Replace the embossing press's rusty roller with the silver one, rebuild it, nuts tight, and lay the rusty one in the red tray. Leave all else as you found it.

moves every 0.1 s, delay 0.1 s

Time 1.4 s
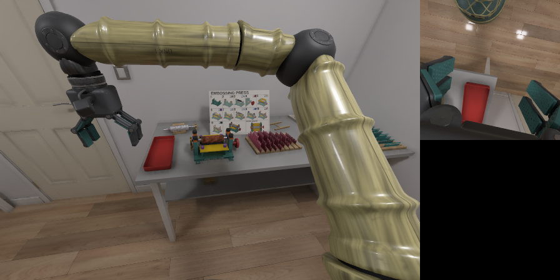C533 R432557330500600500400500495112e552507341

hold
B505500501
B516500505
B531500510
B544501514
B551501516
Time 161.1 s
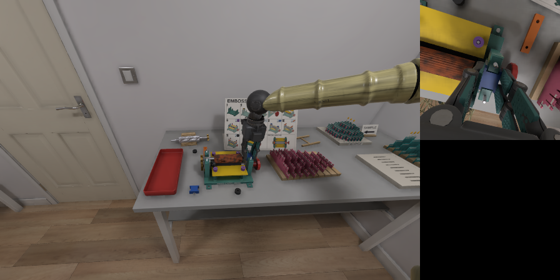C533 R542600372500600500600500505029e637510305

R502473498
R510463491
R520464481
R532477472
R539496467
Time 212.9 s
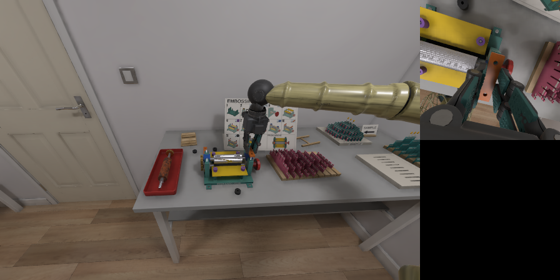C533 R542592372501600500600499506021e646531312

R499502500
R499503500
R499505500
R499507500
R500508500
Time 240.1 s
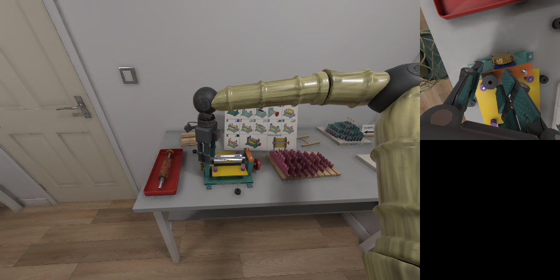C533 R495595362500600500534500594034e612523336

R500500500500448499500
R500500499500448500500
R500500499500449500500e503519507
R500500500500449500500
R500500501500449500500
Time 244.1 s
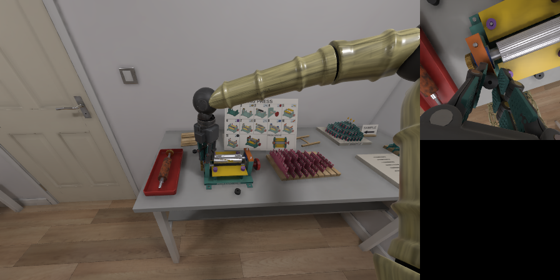C533 R495596362500600500575500434020e603500323

R498499499500529500500
R498499499500510500500
hold
hold
R498499499500498500513
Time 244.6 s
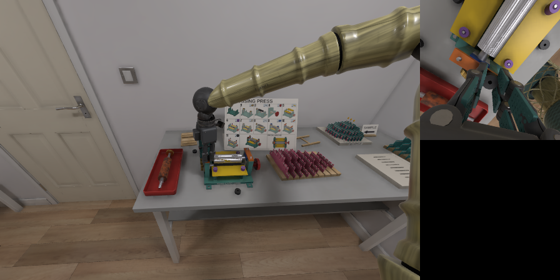C533 R495596362500600500537500407020e598493319

R498499499500493500500
R498499499500475500500
R499500500500456500500e516524516
R501501501500447500500
R501501500500445500500
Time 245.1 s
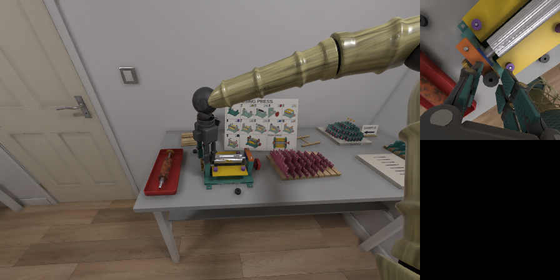C533 R495596362500600500568500427034e602498323

R500500499500446500500
R499500500500446500500
R500500500500445500500e510527514
R500500500500446500500
R500500500500447500500
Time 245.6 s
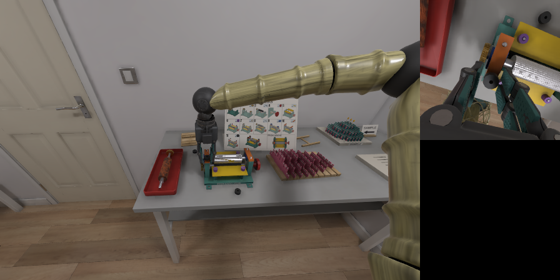C533 R495596361500600500598500522034e609512330

R499500500500448500500
R499500500500448500500
R500501500500448500500e506523510
R500500500500448500500
R500500500500448500500
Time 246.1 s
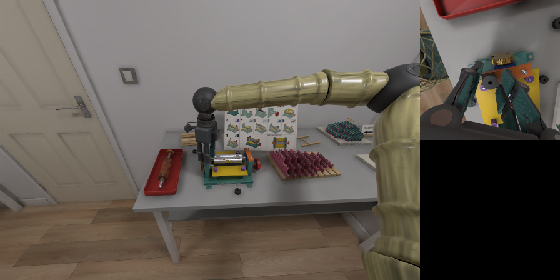C533 R495596362500600500534500594034e612524336

R500500500500448500500
R500500499500449500500e503519508
R500500500500448500500
R500501500500448500500
R499501499500448500500
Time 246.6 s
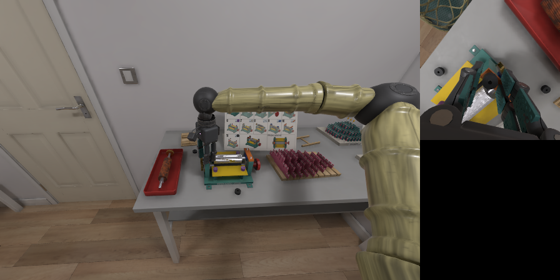C533 R495596362500600500440500580034e614534340

R499500500501449500500e499518507
R500500500501449499500
R500500500500448499500
R499499500500448500500
R500500500500449500500e499518506
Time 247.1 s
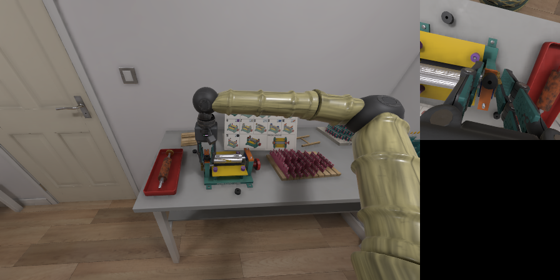C533 R495596362500600500400500492034e614543343

R500500500500448500500
R500501499500448500500
R499500499500458499466
R499500500500496500500
R500500500500534500500e501494498
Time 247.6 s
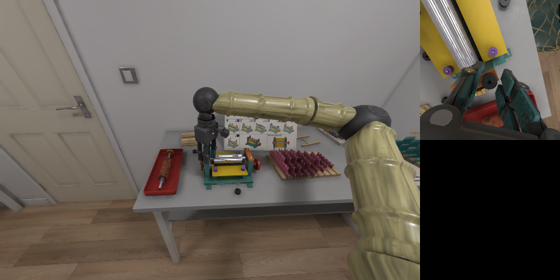C533 R495596361500600500446500416027e614550346

R499500499500550500500
R499500499500553500500
R499500499500553500500
R499500499500552500500
R499500499500553500500e500487495
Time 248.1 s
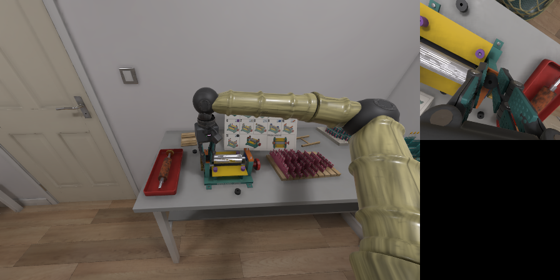C533 R495596362500600500401500483021e614544344

R499500499500552500500
R499500499500552500500
R499500499500553501500
R499500499500552501500e499485494
R499500499500552500500
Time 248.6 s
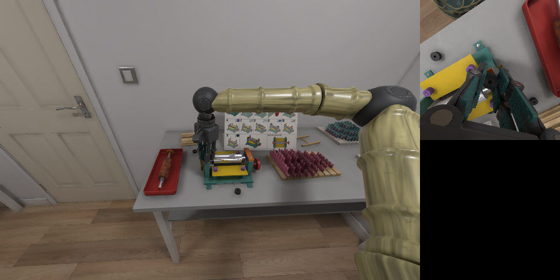C533 R495596362500600500433500574021e614535340

R499500499500552500500
R499500499500552501500
R499500499500552501500e496484493
R499500499500552500500
R499500499500552500500
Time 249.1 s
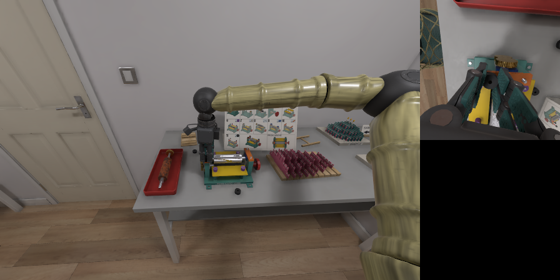C533 R495596362500600500525500597021e612525337

R498500499500552500500
R498500499500552500500e494481491
R499500499500552500500
R499500499500553500500
R498500499500554500500
